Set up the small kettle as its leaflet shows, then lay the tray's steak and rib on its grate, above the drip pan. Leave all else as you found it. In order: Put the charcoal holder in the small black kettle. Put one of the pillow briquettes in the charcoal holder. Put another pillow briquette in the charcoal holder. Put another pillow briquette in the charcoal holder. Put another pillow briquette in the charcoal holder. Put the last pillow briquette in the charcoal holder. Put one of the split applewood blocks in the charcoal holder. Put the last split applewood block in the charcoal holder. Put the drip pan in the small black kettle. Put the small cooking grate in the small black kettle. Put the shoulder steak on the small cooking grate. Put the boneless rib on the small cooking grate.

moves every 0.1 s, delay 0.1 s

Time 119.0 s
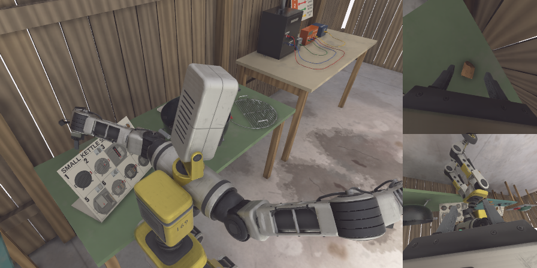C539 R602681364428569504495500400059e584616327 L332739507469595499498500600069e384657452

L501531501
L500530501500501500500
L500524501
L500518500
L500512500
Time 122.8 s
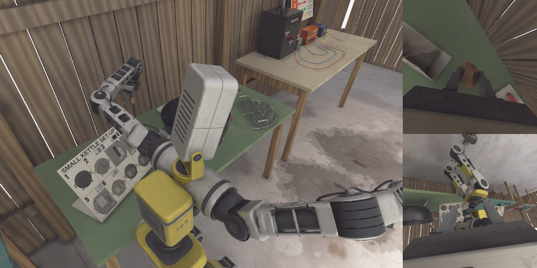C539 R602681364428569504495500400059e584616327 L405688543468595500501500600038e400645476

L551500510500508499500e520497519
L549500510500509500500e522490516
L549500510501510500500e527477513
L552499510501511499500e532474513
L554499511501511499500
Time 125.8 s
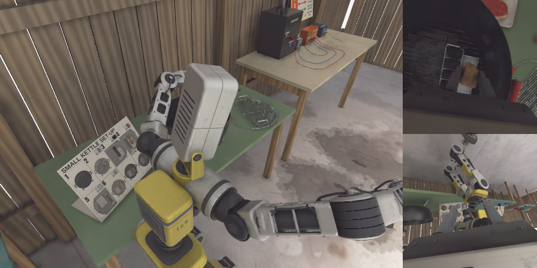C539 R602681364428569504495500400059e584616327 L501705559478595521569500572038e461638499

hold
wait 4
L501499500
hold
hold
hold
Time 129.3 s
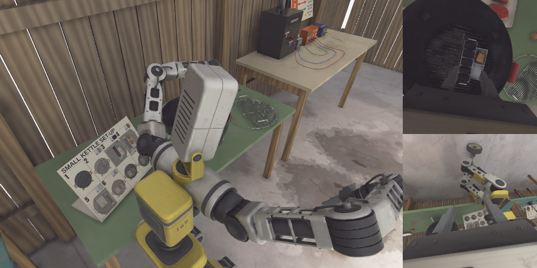C539 R601683369446583515458489410069e577617316 L503683536478595522569499572048e449625493

L502500473e494496497
L501501485
L500501494
hold
hold
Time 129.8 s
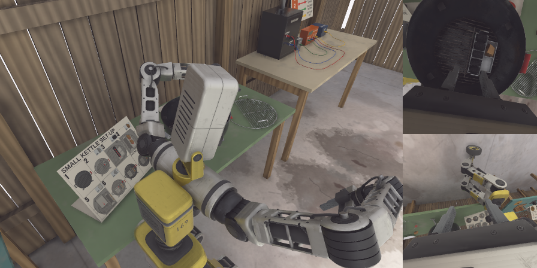C539 R599683368447583515456488411069e576617314 L503683526478595522569500572048e447624492

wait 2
B501500500
B504500500
B508500500
B514500499
B519500499
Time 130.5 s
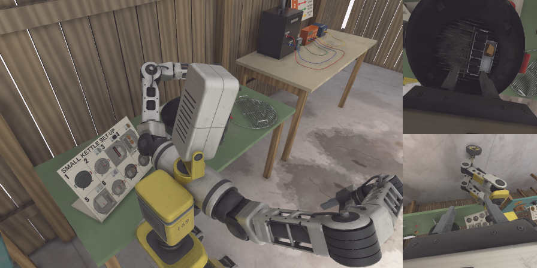C539 R601682370447583515456488411069e579617317 L505683528478595521569500572048e450624494

B525500499
B531500499
B536500498
B541500498
B545500498
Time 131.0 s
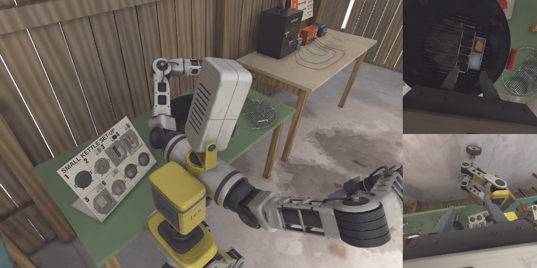C539 R612682381447583515456488411069e591617329 L517683539478595522570500572048e463624507

B549500497
B554500497
B558500497
B561500497
R500500500 B563499497
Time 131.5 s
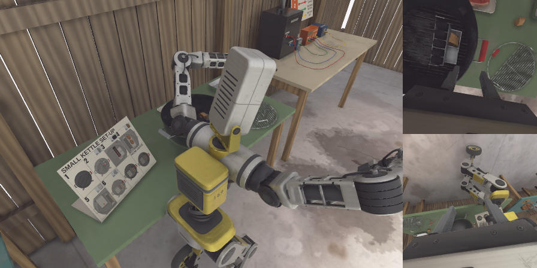C539 R632682401447583516455488412069e611617350 L539683560478595522570500571048e485624529

B566499497
B569500497
B571500497
B572500496
B573500496
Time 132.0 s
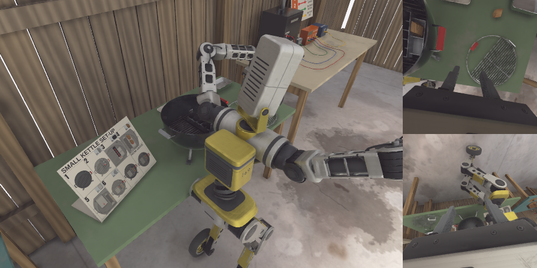C539 R659682426447583516454488412069e637617375 L567683586479595522571500570048e514624556

B573500496
B573500497
B573500497
B572499497
B570499496
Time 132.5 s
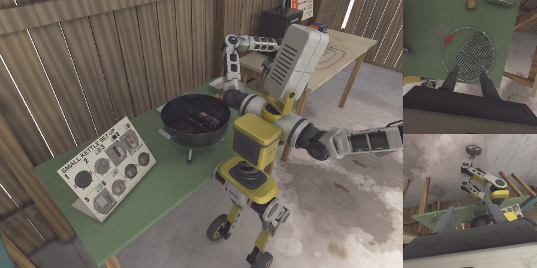C539 R688682452448583517452488413069e665617402 L598683614479595522572500569048e544624584

B568500496
B566500497
B564500497
B561500497
B558500497
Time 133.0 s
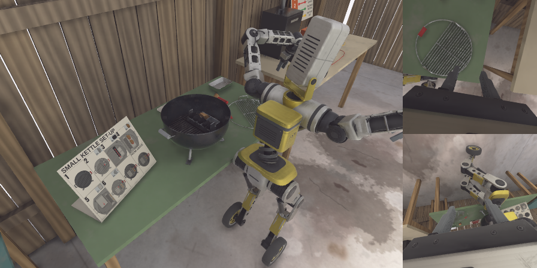C539 R714683476448583518451488414069e690617425 L627683638479595523573500568048e572624609

B554500497
B549500498
B545500498
B540500498
B535500498
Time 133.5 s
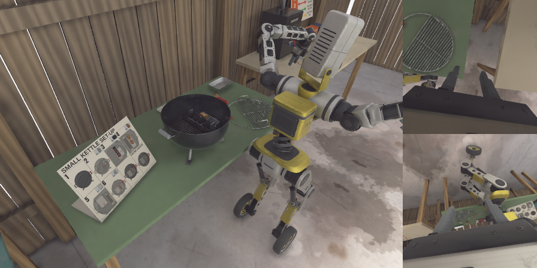C539 R734682493448583518450488414069e709617442 L649683657479595523574500568048e592624628

B530500499
B525500499
B520500499
B514500499
B508500499
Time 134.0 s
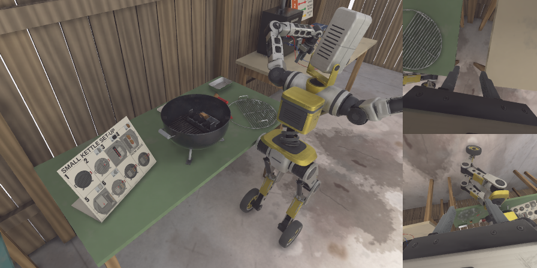C539 R745683503448583518450488414069e718617451 L660683666479595523574500567048e602624636

B503500500
B500500503
B499500507
B500500511
B500500515
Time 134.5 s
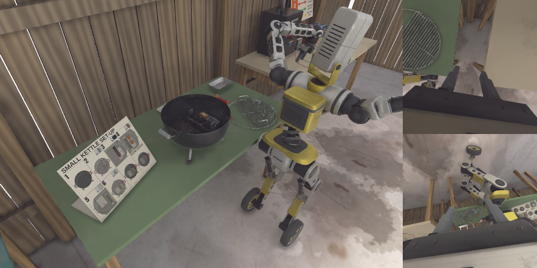C539 R746682505448583518451488414069e720617453 L659683667479595523573500568048e600624636

B500500520
B500500524
B501500528
B501500531
R500500501 B500500535
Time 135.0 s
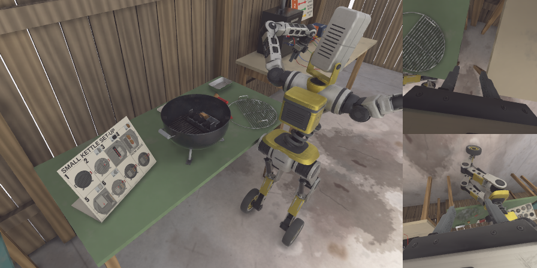C539 R747682515446583513459488410069e727617461 L646683669477595521567500574048e590624632

L499500500 B500500539
B500500543
B500500547
B500500550
R500500500 B500500554
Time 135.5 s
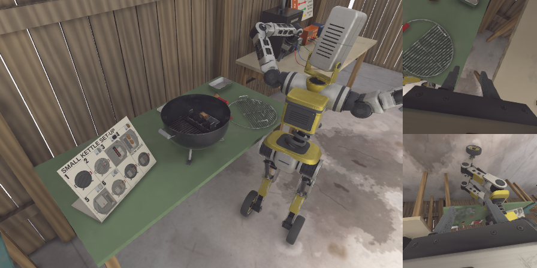C539 R747682533445583504474488404069e736617478 L623683669474595517554500584048e572624624

B500500557
L499500500 B500500560
B500500563
B500500566
B500500569
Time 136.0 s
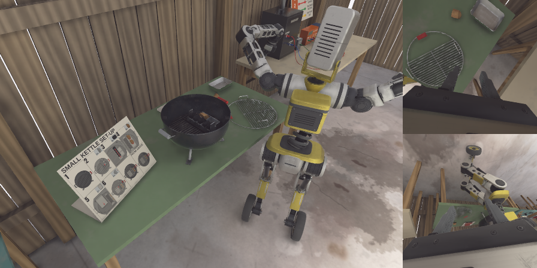C539 R743682559445583492497488401069e745617503 L590683663471595510533500594048e551624606

B500500571
B500500573
B500500575
B499500578
B499500580
